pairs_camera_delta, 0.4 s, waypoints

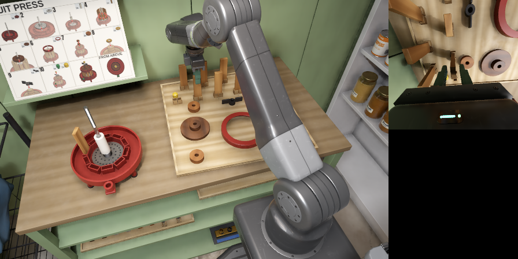R 11 -208 1125, 5 66 75, 19 73 -66, 30. Base. Camera 833, -5 -66 -75

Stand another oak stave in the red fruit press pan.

position x=+0 y=+0 z=+0 grip=-30 | base forward=+0 left=+0 turn_left=+0.0
